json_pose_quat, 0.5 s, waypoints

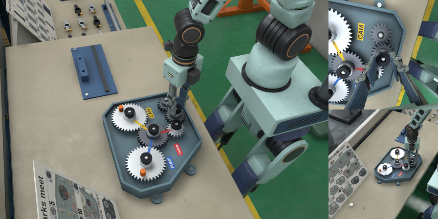R 298 -32 101, 0 -1 -100, -91 -42 0, 32. Base. Camera 605 551 828, -27 -60 -75, -94 34 7
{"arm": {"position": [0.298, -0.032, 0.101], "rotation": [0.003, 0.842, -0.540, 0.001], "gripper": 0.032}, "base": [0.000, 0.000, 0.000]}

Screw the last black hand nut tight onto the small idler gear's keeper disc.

{"arm": {"rotation": [0.002, 0.842, -0.540, 0.002], "gripper": 0.046}}
